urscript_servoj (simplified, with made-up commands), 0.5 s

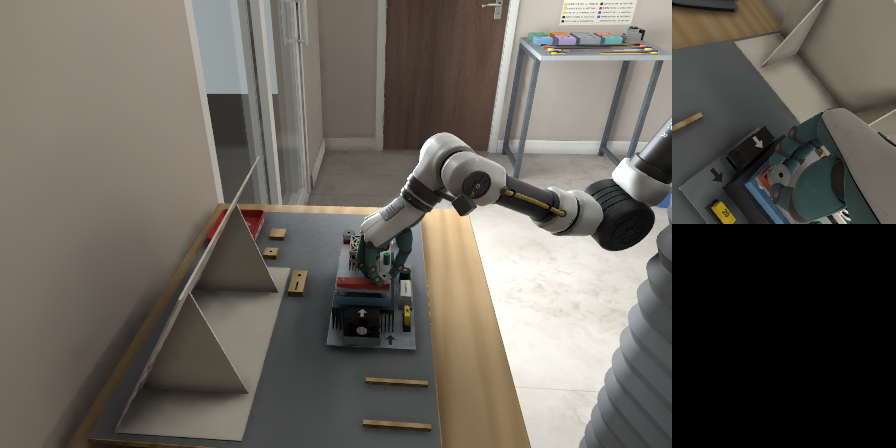R joints 15 8 102 9 -80 0, 515 -265 952, 0 1 -100, 100 4 0, 12, tips 11 33 124, 24 59 125, 5 60 125, -9 41 58, -21 40 53. Torso joints 453. Base. Camera 728 378 1466, -17 -84 -52, -98 21 -2
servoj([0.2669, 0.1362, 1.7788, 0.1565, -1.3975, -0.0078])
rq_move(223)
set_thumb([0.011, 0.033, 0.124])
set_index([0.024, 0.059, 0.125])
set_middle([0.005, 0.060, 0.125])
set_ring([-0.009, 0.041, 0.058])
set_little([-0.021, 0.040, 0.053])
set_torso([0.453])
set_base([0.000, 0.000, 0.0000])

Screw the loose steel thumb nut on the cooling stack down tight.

servoj([0.2654, 0.0691, 1.7644, -0.0270, -1.3916, 0.1578])
rq_move(255)
set_thumb([0.022, 0.063, 0.111])
set_index([0.021, 0.045, 0.119])
set_middle([0.005, 0.046, 0.118])
set_ring([-0.010, 0.041, 0.057])
set_little([-0.021, 0.041, 0.052])
set_base([0.000, 0.000, -0.0005])
